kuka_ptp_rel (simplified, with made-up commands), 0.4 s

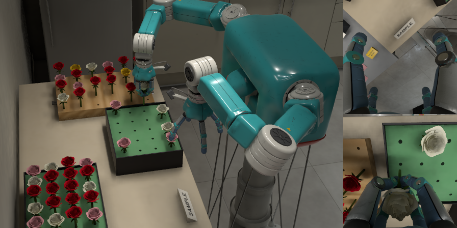R joints 60 65 -61 120 82 -89 24, 391 -262 118, 0 0 -100, 74 67 0, 2, tips 0 -7 123, 7 0 123, 0 8 124, -8 0 123. L joints 86 68 -55 123 -69 101 -13, 350 227 305, 0 0 -100, 0 -100 0, 126, tips 0 73 123, 73 0 123, 0 -73 123, -73 0 123. Torso joints 510. Base. Camera 752 1315 1259, -23 -76 -61, -96 26 3

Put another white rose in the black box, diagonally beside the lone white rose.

R: PTP_REL {A1 -0.47, A2 -0.38, A3 -0.37, A4 -0.13, A5 -0.76, A6 0.39, A7 0.10}
R: GRIP(0.0)
